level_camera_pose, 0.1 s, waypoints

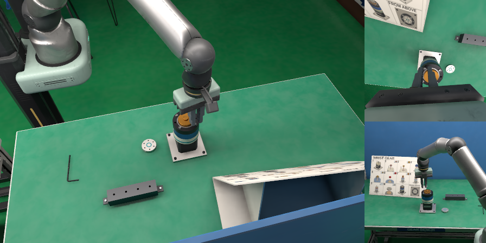R 28 660 516, 1 100 0, -90 0 -44, 12. Camera 827, -1 79 61, 100 2 0
R507665379501600500410500456012

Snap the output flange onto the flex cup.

R503662379504600499415503448052
